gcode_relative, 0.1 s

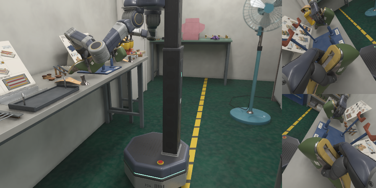R 425 -241 940, -13 2 -99, 21 98 -1, 50, tips 16 13 125, 21 78 125, 4 79 125, -12 79 122, -27 77 109. L 422 187 940, -14 -3 -99, -20 98 0, 50, tips 16 -13 125, 21 -78 125, 4 -78 125, -12 -78 122, -28 -76 109. Base. Camera -380 1421 1203, 31 -89 -32, -95 -32 -3

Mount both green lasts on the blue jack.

T1 G91 G1 X0.0 Y4.4 Z9.8 A-0.1 B-2.7 C1.3 S35.3
T2 G91 G1 X0.0 Y-4.3 Z10.6 A0.2 B-2.9 C-1.2 S35.0
